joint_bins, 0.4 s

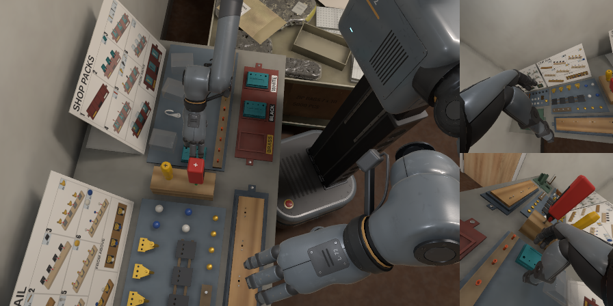R joints 45 50 -81 98 60 -26 -3, 517 -70 64, 1 2 -100, 44 90 2, 67, tips 17 5 124, 27 89 125, 6 89 125, -13 40 67. L joints 21 87 13 124 84 -91 39, 501 348 557, 0 0 -100, -100 0 0, 96, tips 17 13 122, 29 -106 123, 6 -107 125, -18 -107 121. Torso joints 813. Base. Camera 628 347 1097, -17 -32 -93, -94 34 6

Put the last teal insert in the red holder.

139 115 126 108 149 128 113 179 128 128 128 128 128 128 128 128 128 128 128 128 128 128 127 128 128 128 128 255 128 128 128 128 128 128 128 128 128 128 128 128 128 128 128 128
